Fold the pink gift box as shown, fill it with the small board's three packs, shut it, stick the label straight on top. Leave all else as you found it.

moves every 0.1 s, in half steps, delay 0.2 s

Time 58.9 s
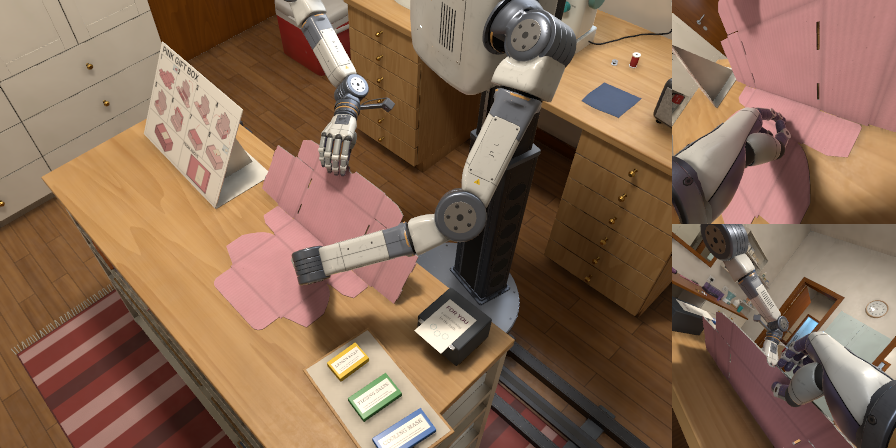C550 R486770518485574434485432428025t515527625i521566625m504567626r487567622l472569609e462707628 L469805460500600495517495402000t532422595i527394623m505460564r490462559l478463555e545730443

Li501497498
L500498500502498500500
hold
Li501499500
R502500500
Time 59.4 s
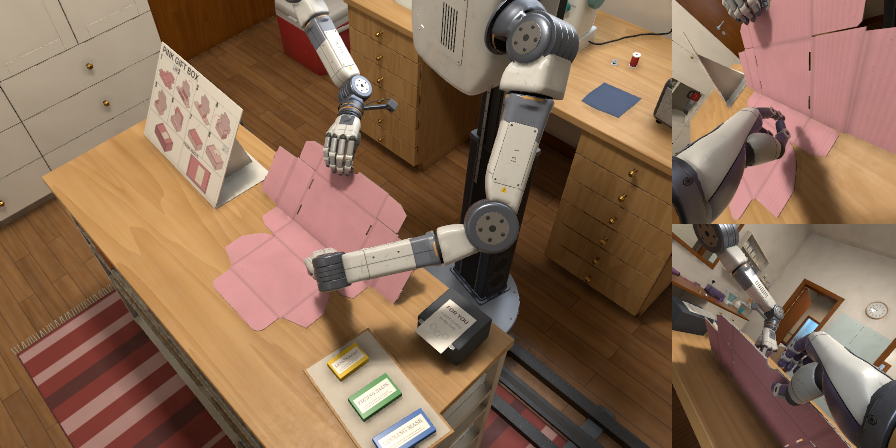C550 R488771519486573433486432428025t515527625i521566625m504567626r487567622l472569609e463708629 L477799455498600502524502403000t532422595i528391621m505460564r490462559l478463555e557730436

hold
hold
R502500500 L500502500
R502502500 L500502500
hold
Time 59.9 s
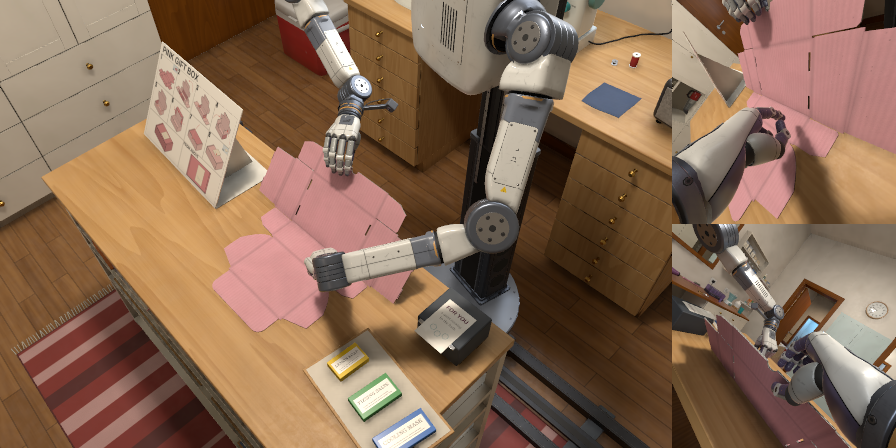C550 R488771519486573433486432428025t515527625i521566625m504567626r487567622l472569609e463708629 L477799455498600502524502403000t532422595i529390621m505460564r490462559l478463555e557730436

R502500500
hold
hold
R505508505 L534486475511492502500e542494476
R512514512 L565472455519486504500
